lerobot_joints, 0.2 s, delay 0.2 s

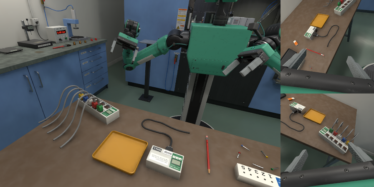R joints -14 55 59 139 -107 92 -11, 406 -498 237, 80 1 -60, 29 -88 37, 110. L joints 68 27 -44 123 -111 87 -6, 526 5 256, 39 -62 -67, -91 -19 -35, 110. Torso joints 563. Camera 1148 -218 460, -84 -20 -50, -25 97 3
{"right_j1.pos": -13.8, "right_j2.pos": 54.6, "right_j3.pos": 59.3, "right_j4.pos": 138.9, "right_j5.pos": -107.0, "right_j6.pos": 92.0, "right_j7.pos": -11.3, "right_grip.pos": 100, "left_j1.pos": 67.8, "left_j2.pos": 26.9, "left_j3.pos": -44.0, "left_j4.pos": 122.8, "left_j5.pos": -111.1, "left_j6.pos": 86.7, "left_j7.pos": -5.9, "left_grip.pos": 100, "t1.pos": 563.0}

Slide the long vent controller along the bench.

{"right_j1.pos": -13.4, "right_j2.pos": 55.7, "right_j3.pos": 59.6, "right_j4.pos": 138.8, "right_j5.pos": -106.2, "right_j6.pos": 92.4, "right_j7.pos": -10.4, "right_grip.pos": 100, "left_j1.pos": 68.8, "left_j2.pos": 26.6, "left_j3.pos": -43.8, "left_j4.pos": 122.4, "left_j5.pos": -110.4, "left_j6.pos": 87.3, "left_j7.pos": -5.7, "left_grip.pos": 100, "t1.pos": 519.1}
